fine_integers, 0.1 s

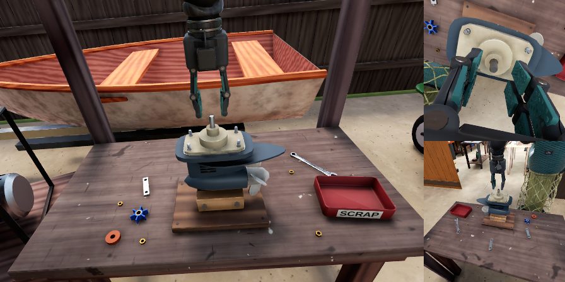R 699 -219 325, 0 0 -100, 21 -98 0, 42. Base. Camera 236 -331 553, 80 20 -56, 20 -98 -7
69883,-21900,32517,-31231,-3394,25,4224,0,0,0

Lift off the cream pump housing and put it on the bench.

69821,-21822,31342,-31223,-3289,27,4225,1,0,0
